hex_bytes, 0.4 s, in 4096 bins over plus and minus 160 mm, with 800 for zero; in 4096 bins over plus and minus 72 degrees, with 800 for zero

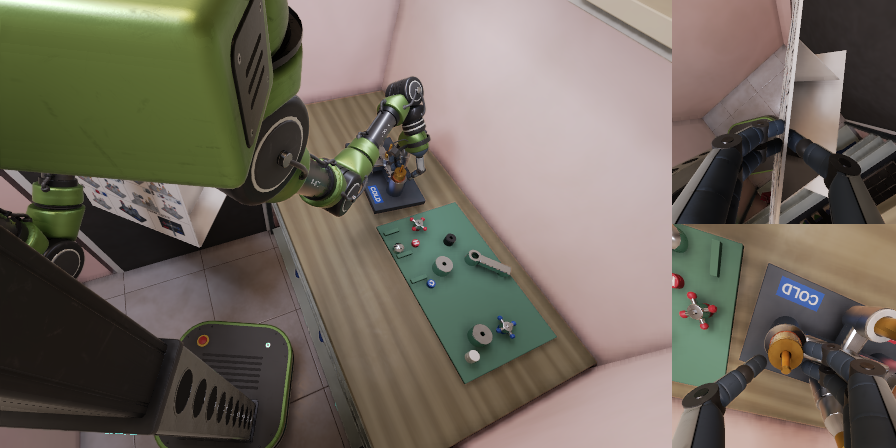R 265 706 690, 0 100 -1, -69 1 73, 38, tips 0 -28 145, 12 29 146, -12 26 146. L -517 599 605, -29 96 -2, 37 13 92, 0, tips 0 7 144, 12 -6 146, -12 -7 146. Base. Camera 1671, 7 82 56, 100 -8 0

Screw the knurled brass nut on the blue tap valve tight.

8628098037F47FE632B078008008008008008008008117FE800800800800800800FFF800800800800800800800800800800800800
